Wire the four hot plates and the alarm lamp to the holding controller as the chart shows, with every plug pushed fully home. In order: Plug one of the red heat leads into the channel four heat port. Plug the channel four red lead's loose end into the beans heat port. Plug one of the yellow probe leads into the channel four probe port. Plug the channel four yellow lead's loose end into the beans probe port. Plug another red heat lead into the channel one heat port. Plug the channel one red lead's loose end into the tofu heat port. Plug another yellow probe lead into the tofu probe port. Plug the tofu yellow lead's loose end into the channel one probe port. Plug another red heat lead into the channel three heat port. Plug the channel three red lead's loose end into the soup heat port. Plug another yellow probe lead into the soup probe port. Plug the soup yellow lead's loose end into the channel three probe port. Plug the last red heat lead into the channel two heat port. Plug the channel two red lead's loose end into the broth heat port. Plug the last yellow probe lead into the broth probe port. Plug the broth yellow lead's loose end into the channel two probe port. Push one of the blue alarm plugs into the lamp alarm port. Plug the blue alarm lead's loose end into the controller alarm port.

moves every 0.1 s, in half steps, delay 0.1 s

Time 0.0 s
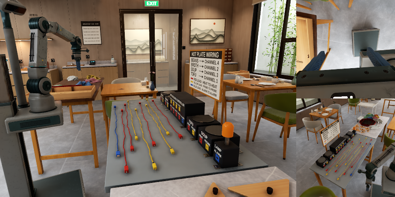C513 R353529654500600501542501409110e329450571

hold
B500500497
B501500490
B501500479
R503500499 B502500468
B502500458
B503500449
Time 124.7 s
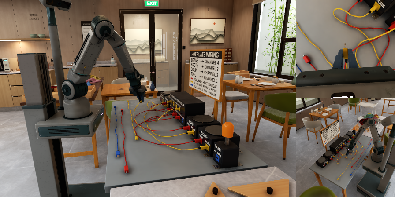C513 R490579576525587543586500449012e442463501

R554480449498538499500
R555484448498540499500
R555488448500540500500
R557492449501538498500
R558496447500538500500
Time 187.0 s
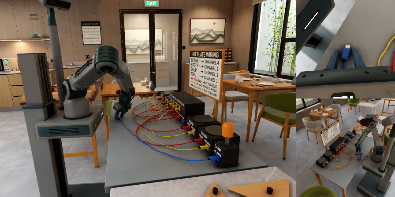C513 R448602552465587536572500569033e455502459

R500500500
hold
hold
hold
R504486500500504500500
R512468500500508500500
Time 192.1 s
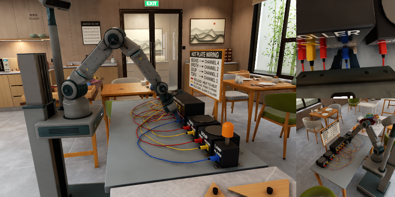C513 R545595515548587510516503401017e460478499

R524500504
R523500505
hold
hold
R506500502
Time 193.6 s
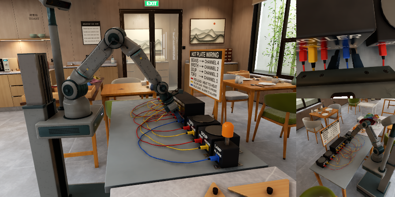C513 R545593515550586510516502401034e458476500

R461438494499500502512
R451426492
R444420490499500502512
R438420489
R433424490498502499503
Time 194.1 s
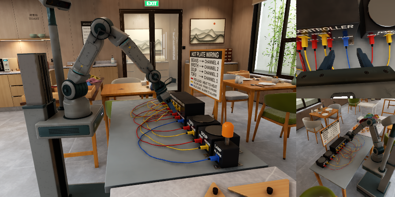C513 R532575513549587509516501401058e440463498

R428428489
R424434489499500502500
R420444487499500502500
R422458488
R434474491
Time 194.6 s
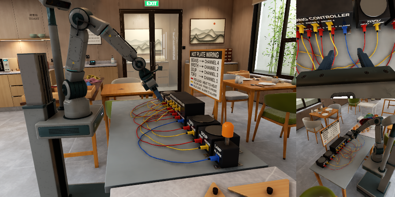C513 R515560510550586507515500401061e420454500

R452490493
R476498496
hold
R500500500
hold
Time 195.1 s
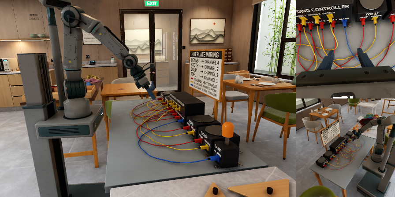C513 R506557509550586507515500401061e409450503

hold
hold
hold
hold
hold
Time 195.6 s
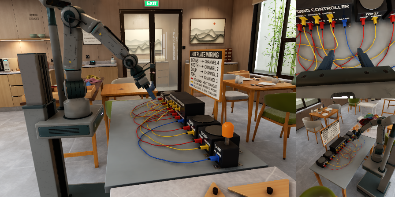C513 R506557509550586508515500401061e409450503

hold
hold
hold
hold
hold
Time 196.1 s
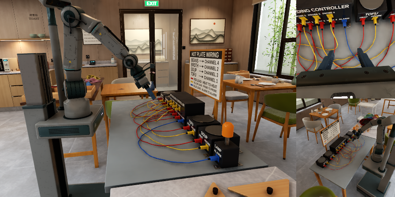C513 R506557509550586508515500401061e409450503

done
